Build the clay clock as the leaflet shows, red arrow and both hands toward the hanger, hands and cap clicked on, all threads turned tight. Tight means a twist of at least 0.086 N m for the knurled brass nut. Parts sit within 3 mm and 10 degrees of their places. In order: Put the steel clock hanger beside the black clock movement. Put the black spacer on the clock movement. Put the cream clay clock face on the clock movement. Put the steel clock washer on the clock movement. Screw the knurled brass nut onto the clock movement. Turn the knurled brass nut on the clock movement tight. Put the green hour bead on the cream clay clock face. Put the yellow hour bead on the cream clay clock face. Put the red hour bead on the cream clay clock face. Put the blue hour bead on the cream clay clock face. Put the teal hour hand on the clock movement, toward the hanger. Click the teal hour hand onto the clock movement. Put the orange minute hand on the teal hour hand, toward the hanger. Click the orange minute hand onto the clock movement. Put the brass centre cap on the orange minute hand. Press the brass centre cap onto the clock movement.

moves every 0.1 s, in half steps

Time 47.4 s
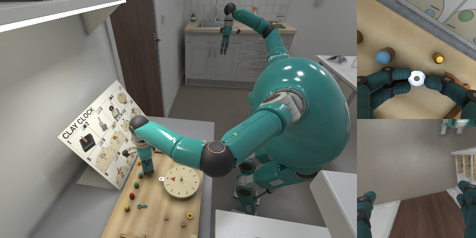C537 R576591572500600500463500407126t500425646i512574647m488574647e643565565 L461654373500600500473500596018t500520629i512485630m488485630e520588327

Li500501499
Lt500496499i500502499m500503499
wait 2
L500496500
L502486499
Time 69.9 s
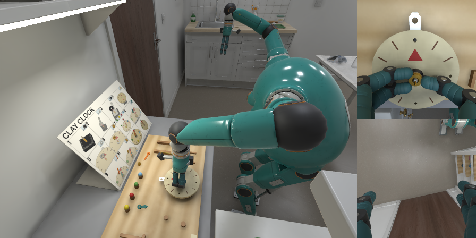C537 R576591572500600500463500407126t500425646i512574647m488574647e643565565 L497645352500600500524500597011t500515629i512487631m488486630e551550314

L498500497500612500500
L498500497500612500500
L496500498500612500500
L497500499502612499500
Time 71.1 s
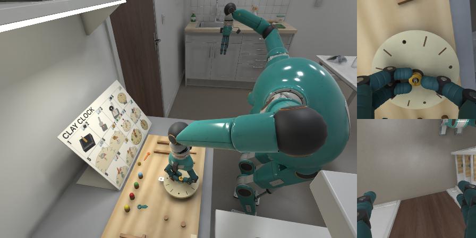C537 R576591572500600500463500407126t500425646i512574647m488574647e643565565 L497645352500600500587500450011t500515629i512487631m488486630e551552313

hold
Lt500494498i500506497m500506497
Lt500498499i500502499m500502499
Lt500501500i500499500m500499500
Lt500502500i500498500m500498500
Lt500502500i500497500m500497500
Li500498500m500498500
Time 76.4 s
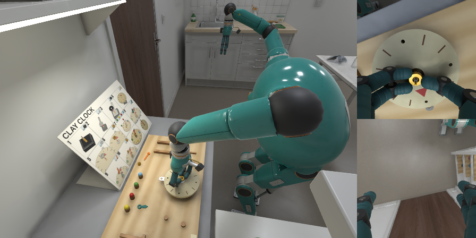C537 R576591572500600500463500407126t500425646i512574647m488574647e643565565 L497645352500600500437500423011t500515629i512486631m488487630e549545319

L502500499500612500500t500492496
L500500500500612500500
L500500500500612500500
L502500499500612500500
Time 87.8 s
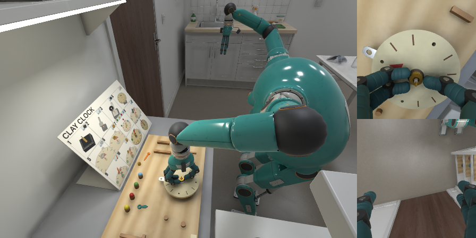C537 R576591572500600500463500407126t500425646i512574647m488574647e643565565 L497646352500600500595500531017t500518629i512483631m488484631e551552313

L500500500500388500500
L500500500500388500500e500500500
L500500500498388501500
L500500500498388501500
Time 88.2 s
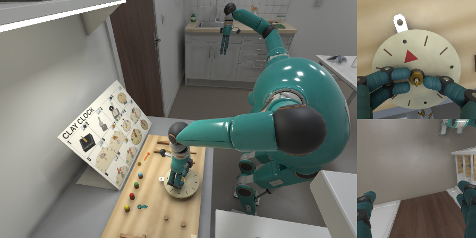C537 R576591572500600500463500407126t500425646i512574647m488574647e643565565 L497646352500600500541500591017t500518629i512483631m488484631e550551314

L500500500500386500500
L500500500501388502500
L499500498498388501500
L500500500498388501500
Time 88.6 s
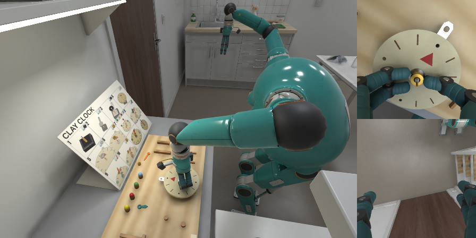C537 R576591572500600500463500407126t500425646i512574647m488574647e643565565 L497645352500600500460500592017t500518629i512483631m488484631e550550315

L500500500500388500500e500500500
L500500500500388500500t500499500
L500500500500388500500
L500500500498388501500
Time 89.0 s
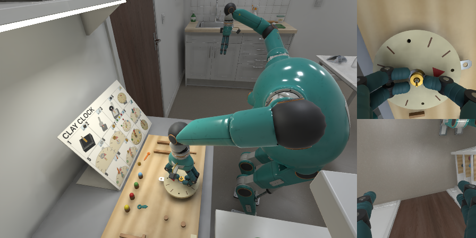C537 R576591572500600500463500407126t500425646i512574647m488574647e643565565 L497645352500600500406500533017t500518630i512483631m488484631e550549315

L500500500498388501500
L500502500500388500500
L500500500500390500500
L500500500500388500500
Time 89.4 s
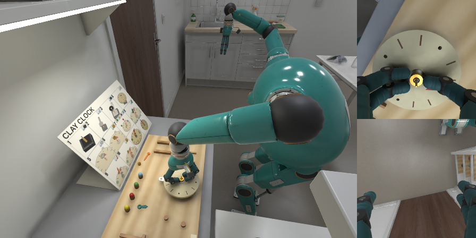C537 R576591572500600500463500407126t500425646i512574647m488574647e643565565 L497646352500600500412500453017t500518630i512483631m488484631e550547317

L500500500498388501500e500492504
L500500500498388501500
L500500500500388500500
L500500500501388502500
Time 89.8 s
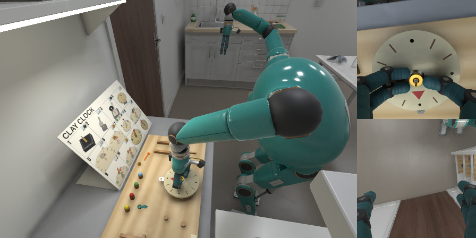C537 R576591572500600500463500407126t500425646i512574647m488574647e643565565 L497646352500600500475500403017t500517630i512483631m488484631e549546319

L500500500499388503500
L501500502500388500500e497486514
L501500502500396500500
L500500500500434500500
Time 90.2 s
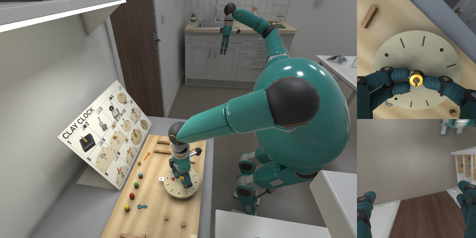C537 R576591572500600500463500407126t500425646i512574647m488574647e643565565 L497646352500600500544500410017t500517630i512483631m488484631e548542322

L500500500500476500500
hold
L500500500500500500500i500505500m500504500
Lt500499499i500502499m500501499
Lt500496498i500503498m500503499
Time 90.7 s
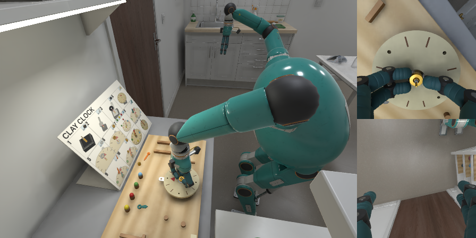C537 R576591572500600500463500407126t500425646i512574647m488574647e643565565 L497646352500600500554500416015t500517630i512485631m488485631e548541323

Lt500493496i500504497m500504497
Lt500493497
Lm500504498
L500500500500508500500t500493497i500505498m500506497
L500500500500546500500i500506498m500507497
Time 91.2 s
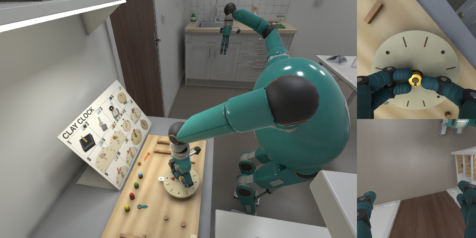C537 R576591572500600500463500407126t500425646i512574647m488574647e643565565 L497646352500600500548500412011t500515628i512486630m488486630e548541322

L500500500500586500500t500492496i500507497
L500500500502608499500m500508496
L500502500502612499500
L500502500500612500500
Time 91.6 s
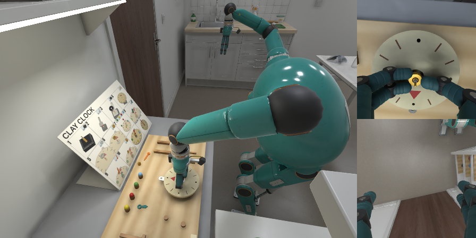C537 R576591572500600500463500407126t500425646i512574647m488574647e643565565 L497645352500600500482500402011t500515629i512486630m488486630e549545319

L500502500500612500500
L500502500499612498500
L502502499500612500500
L502502499500612500500
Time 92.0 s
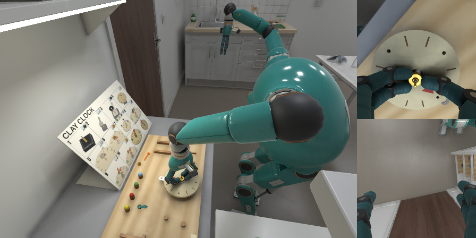C537 R576591572500600500463500407126t500425646i512574647m488574647e643565565 L497646352500600500410500456011t500515629i512487630m488486630e550547317

L502502499500610500500
L502502499499610498500
L502502499499612498500
L502500499502612499500
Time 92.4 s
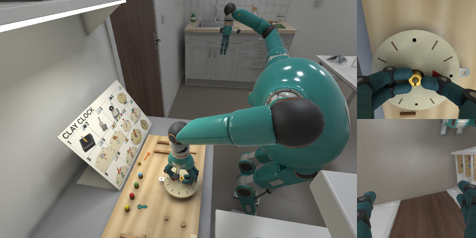C537 R576591572500600500463500407126t500425646i512574647m488574647e643565565 L497646352500600500407500536011t500515629i512487630m488486630e550549316

L502500499502612499500
L502502499500612500500
L502502499500612500500
L501500497500610500500
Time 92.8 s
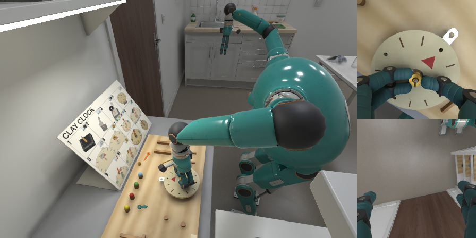C537 R576591572500600500463500407126t500425646i512574647m488574647e643565565 L497646352500600500464500593011t500515629i512487630m488486630e550550315

L501500497500610500500
L501502497500612500500
L501502497499612498500
L498500497499612498500
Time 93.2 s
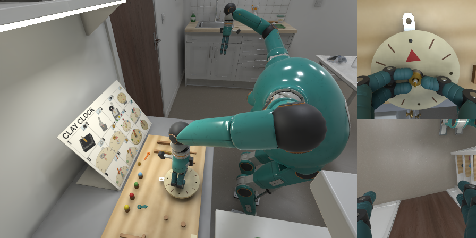C537 R576591572500600500463500407126t500425646i512574647m488574647e643565565 L497646352500600500544500590011t500515629i512487630m488486630e550551314

L498500497502612499500
L498500497502612499500
L498500497500612500500
L498502497500612500500e504510491
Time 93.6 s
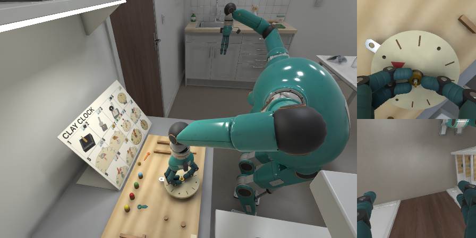C537 R576591572500600500463500407126t500425646i512574647m488574647e643565565 L497646352500600500596500528011t500515629i512487630m488486630e551552314

L496500498501612502500
L496500498502612499500
L499500498500604500500
L499500498500566500500
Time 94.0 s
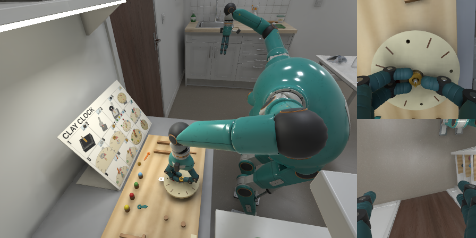C537 R576591572500600500463500407126t500425646i512574647m488574647e643565565 L497646352500600500589500454011t500515629i512487630m488486630e551553313

hold
hold
L497500499500500500500
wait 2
Lt500494497i500505497m500506496
Lt500498499i500502499m500502499
Lt500501500i500499500m500499500
Lt500502500i500498500m500498500
Lt500502500
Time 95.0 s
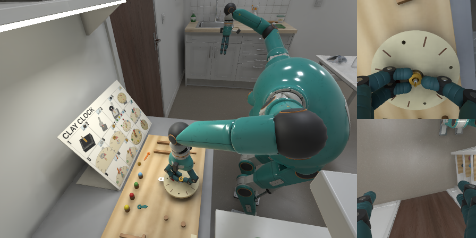C537 R576591572500600500463500407126t500425646i512574647m488574647e643565565 L497646352500600500586500450013t500516629i512486630m488485630e551553313

L500502500i500498500
L501502502500492500500m500499500
L501500502500454500500
L500500500500414500500
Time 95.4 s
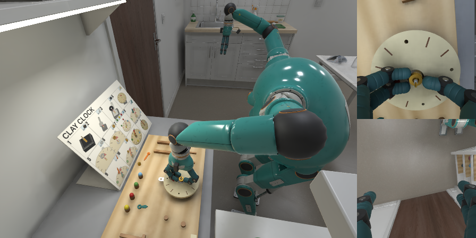C537 R576591572500600500463500407126t500425646i512574647m488574647e643565565 L497646352500600500589500455015t500517629i512484630m488484631e551553313

L500500500500394500500
L502500499500392500500
L500500500498390501500
L500500500498388501500t500501501
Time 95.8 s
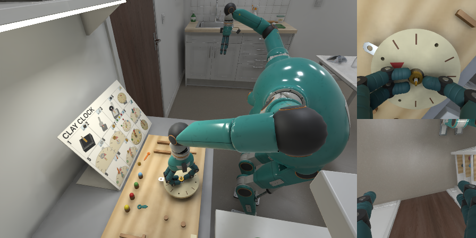C537 R576591572500600500463500407126t500425646i512574647m488574647e643565565 L497646352500600500595500530016t500517629i512484630m488484631e551552313

L501500502500390500500
L500500500500390500500
L500500500500390500500e500500500
L500500500498390501500
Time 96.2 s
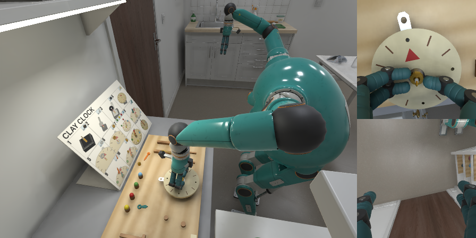C537 R576591572500600500463500407126t500425646i512574647m488574647e643565565 L497646352500600500543500590017t500518630i512484630m488484631e550551314

L500500500498390501500
L500500500498390501500
L500500500501392502500
L500500500500392500500
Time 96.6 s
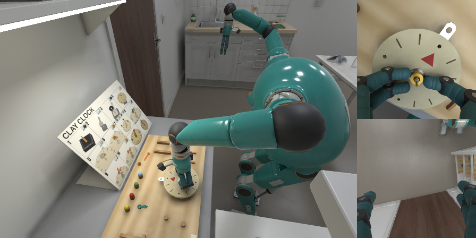C537 R576591572500600500463500407126t500425646i512574647m488574647e643565565 L497646352500600500464500593017t500518630i512484630m488484631e550550315

L500500500500390500500
L500502500498390501500e498500501
L500500500498390501500t500499499
L500500500500390500500
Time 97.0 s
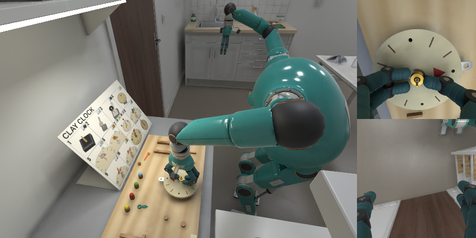C537 R576591572500600500463500407126t500425646i512574647m488574647e643565565 L497646352500600500408500539017t500518630i512484630m488484631e550549315

L499500498500390500500
L500500500500390500500
L500500500500390500500
L500500500500390500500
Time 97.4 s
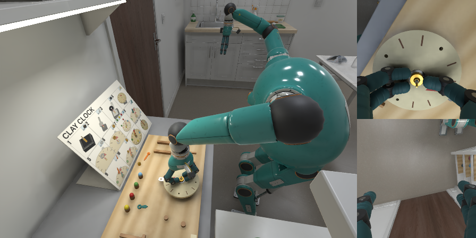C537 R576591572500600500463500407126t500425646i512574647m488574647e643565565 L497646352500600500413500450016t500518629i512484630m488484631e550547317

L500500500498390501500t500499500e499494505
L500500500498390501500
L500500500500390500500t500500501
L500500500500390500500
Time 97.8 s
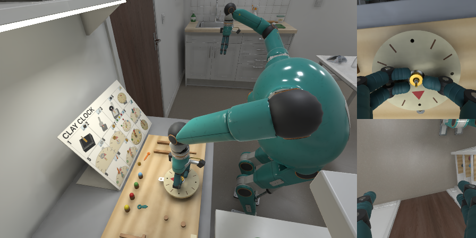C537 R576591572500600500463500407126t500425646i512574647m488574647e643565565 L497646352501600500477500403016t500517629i512484630m488484631e549546318

L500500500499390503500
L500500500498398501500e497486511
L501500502500436500500
Li500499500
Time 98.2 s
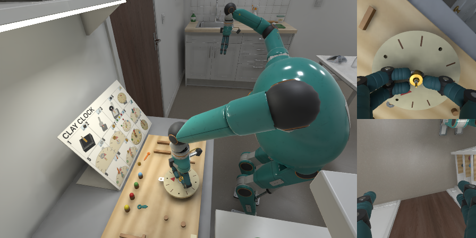C537 R576591572500600500463500407126t500425646i512574647m488574647e643564565 L497646352500600500541500409016t500517630i512484630m488484631e548543321

L500500500500496500500
Lt500496500i500504500m500504500
Lt500495500m500505500
Lt500500499i500505500m500505500
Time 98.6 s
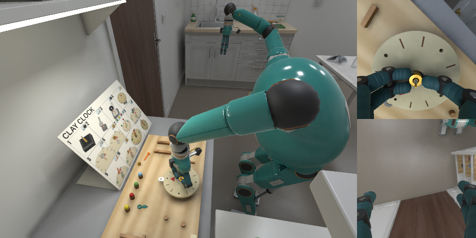C537 R576591572500600500463500407126t500425646i512574647m488574647e643565565 L497646352500600500545500411014t500516630i512485630m488485631e548543321

Lt500501499i500505500m500500499
Li500502500m500500499
Lt500494497i500503498m500504498
Lt500490495i500505496m500508497
Lt500492496i500504497m500506497
L500502500500508500500t500492496i500506496m500508496
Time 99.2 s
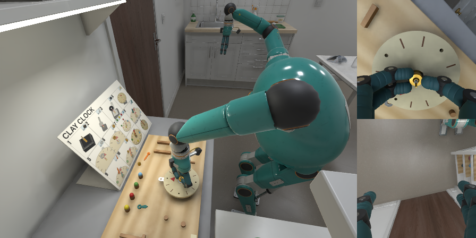C537 R576591572500600500463500407126t500425646i512574647m488574647e643565565 L497646352500600500544500410011t500515629i512488631m488486631e548543321

L500502500500544500500t500491495i500507495m500509495
L500502500502582499500t500489494i500509495m500511495
L500500500502600499500t500488493i500510494m500512494
L500500500500604500500t500486492i500511493m500513493
